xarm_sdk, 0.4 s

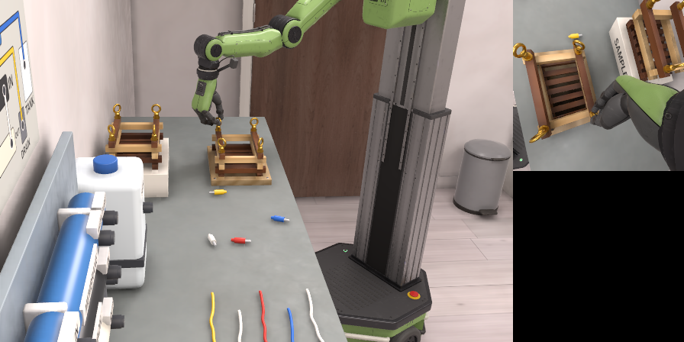R 607 -154 126, -56 -12 -82, 80 17 -57, 5, tips 16 35 125, 22 56 126, 4 54 125, -10 40 66. Base. Camera 1579 1264 784, -56 -70 -43, -79 61 5
arm.set_servo_cartesian([607.5, -153.6, 125.9, -144.9, -0.1, 102.2])
arm.set_gripper_position(40)
arm.move_thumb(16.0, 35.3, 125.2)
arm.move_index(22.2, 55.5, 126.4)
arm.move_middle(4.3, 54.1, 124.7)
arm.move_ring(-10.0, 40.4, 65.6)
base.move(0.0, 0.0, 0.0)

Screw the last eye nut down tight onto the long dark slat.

arm.set_servo_cartesian([606.6, -158.9, 125.1, -143.8, 0.9, 50.7])
arm.set_gripper_position(0)
arm.move_thumb(14.2, 56.1, 117.3)
arm.move_index(20.9, 45.0, 122.6)
arm.move_middle(4.7, 46.8, 121.5)
arm.move_ring(-10.0, 40.7, 64.8)
base.move(-0.1, 0.0, 0.0)
